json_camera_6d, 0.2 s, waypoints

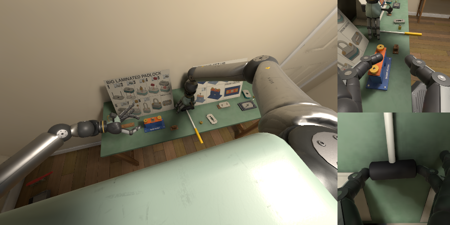R 132 -38 869, -1 52 85, -95 27 -17, 76, tips 0 -49 145, 23 79 144, 0 44 147, -23 80 144. L -170 55 611, 89 -8 45, 31 83 -46, 36, tips 0 28 145, 23 -103 129, 0 -26 146, -23 -98 133. Base. Head -16 58. Camera 1602, 0 -52 -85
{"right": {"position": [0.132, -0.038, 0.869], "rotation": [0.317, 0.809, -0.495, -0.948, 0.266, -0.172], "gripper": 0.076, "thumb": [0.000, -0.049, 0.145], "index": [0.023, 0.079, 0.144], "middle": [0.000, 0.044, 0.147], "ring": [-0.023, 0.080, 0.144]}, "left": {"position": [-0.170, 0.055, 0.611], "rotation": [0.332, -0.553, -0.764, 0.312, 0.829, -0.464], "gripper": 0.036, "thumb": [0.000, 0.028, 0.145], "index": [0.023, -0.103, 0.129], "middle": [0.000, -0.026, 0.146], "ring": [-0.023, -0.098, 0.133]}, "base": [0.000, 0.000, 0.000], "head": [-0.286, 1.021]}

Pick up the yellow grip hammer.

{"right": {"position": [0.133, -0.052, 0.846], "rotation": [0.314, 0.808, -0.499, -0.949, 0.263, -0.171], "gripper": 0.089, "thumb": [0.000, -0.056, 0.145], "index": [0.023, 0.103, 0.129], "middle": [0.000, 0.051, 0.147], "ring": [-0.023, 0.102, 0.129]}, "left": {"position": [-0.170, 0.055, 0.611], "rotation": [0.330, -0.552, -0.766, 0.304, 0.830, -0.467], "gripper": 0.036, "thumb": [0.000, 0.028, 0.145], "index": [0.023, -0.103, 0.129], "middle": [0.000, -0.026, 0.146], "ring": [-0.023, -0.102, 0.129]}, "base": [0.000, 0.001, 0.000], "head": [-0.284, 1.019]}
